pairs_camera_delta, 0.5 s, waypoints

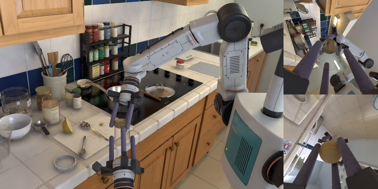R -73 116 944, -19 91 -36, 32 40 86, 55. L -68 146 916, -6 -82 57, 12 -58 -81, 70. Camera 1618, 8 -89 -44

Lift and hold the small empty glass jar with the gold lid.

R: position x=+0 y=+0 z=+0 rotation rx=-0.1 ry=+0.1 rz=+0.1 grip=-9 | L: position x=+0 y=+0 z=+0 grip=-27
